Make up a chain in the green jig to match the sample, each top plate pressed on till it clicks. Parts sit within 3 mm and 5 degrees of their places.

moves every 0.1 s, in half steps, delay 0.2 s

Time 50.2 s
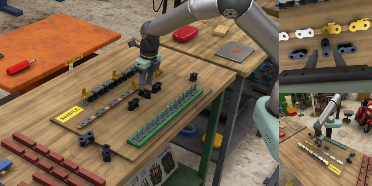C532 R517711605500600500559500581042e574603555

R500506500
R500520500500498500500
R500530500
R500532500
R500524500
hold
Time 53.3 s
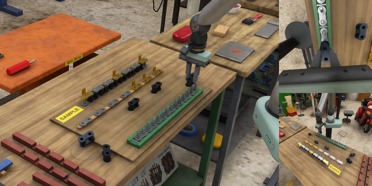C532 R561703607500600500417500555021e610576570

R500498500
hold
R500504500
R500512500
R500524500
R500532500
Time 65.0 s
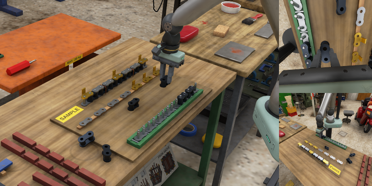C532 R538699596500600500417500556021e599581565

R528510431
R516528459
R509536484
R501526496
R501508498
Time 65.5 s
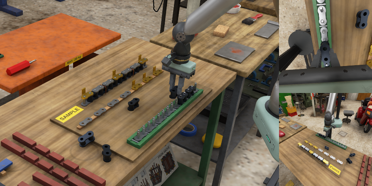C532 R544702581500600500417500556021e605578561

hold
hold
R500508500
R500518500
R500528500
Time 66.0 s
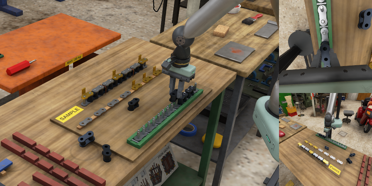C532 R544704580500600500417500556021e603579561

R500534500
R500538500
R500536500
R500522500
R500506500
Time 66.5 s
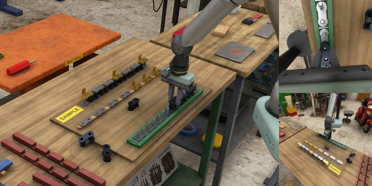C532 R544713580501600500417500556021e597583561

hold
hold
R500502500500500500513
hold
hold
hold
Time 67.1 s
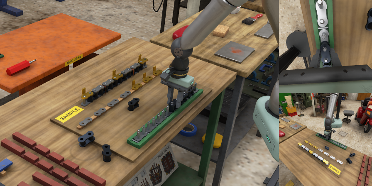C532 R544715580500600500417500556034e595584561

R500488500e508496492
R500470500
R494444500
R481420503
R455428504500500500508
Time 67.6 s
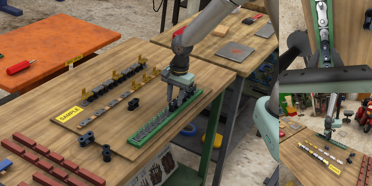C532 R544710580500600500417500556034e597583560

R422466505
R400502509
R396524508
R400534507e419560494
R407538507e424564495
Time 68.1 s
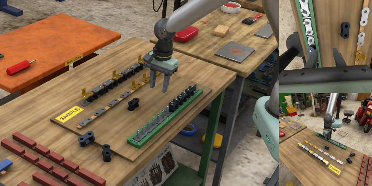C532 R525700582500600500417500556042e595584560

R428540505
R460542503
R483534501
R494516500
hold
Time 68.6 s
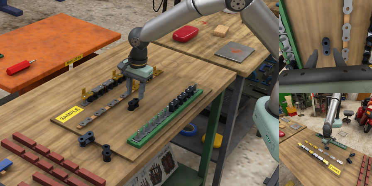C532 R506711583501600500417501556042e576600560

hold
hold
R500514500
R500528500
R500534500
R502528501
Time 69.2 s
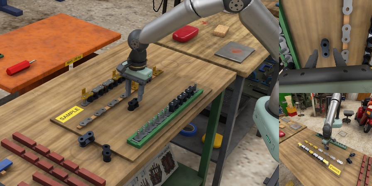C532 R506713584500600500417500556042e575602560

R502518501
hold
hold
R500500500500500500460
R500500500500500500460
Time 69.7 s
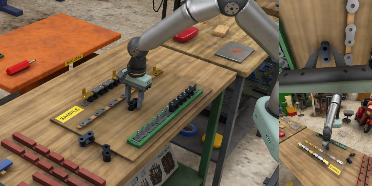C532 R506718584500600500417500556042e573603560

R500500500500500500460
hold
R500496500
R500480500
R505458497
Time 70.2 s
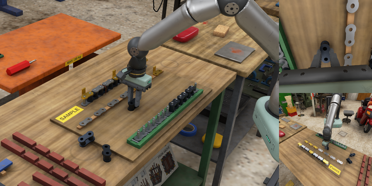C532 R506718584500600500417500556021e573603560

R520434489
R537420479
R559428467e569438478
R576444459
R582456452
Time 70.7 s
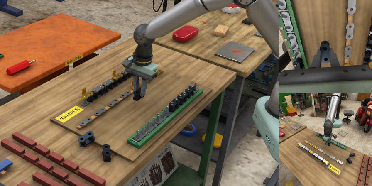C532 R512703580500600500417500556021e582595559

R581468454
R569500461
R550528470
R527542485
R512540495
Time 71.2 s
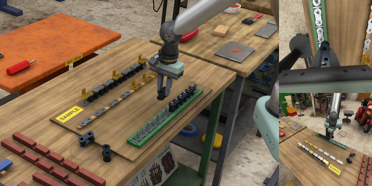C532 R533698568500600500417500556021e601581555

R502526499
hold
hold
hold
R500508500
R500518500
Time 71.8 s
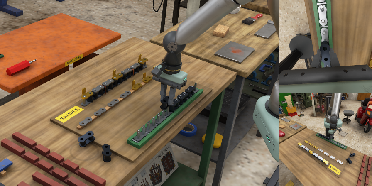C532 R535704567500600500417500556021e599582554

R500528500
R501534498
R501538498
R500536500
R500522500
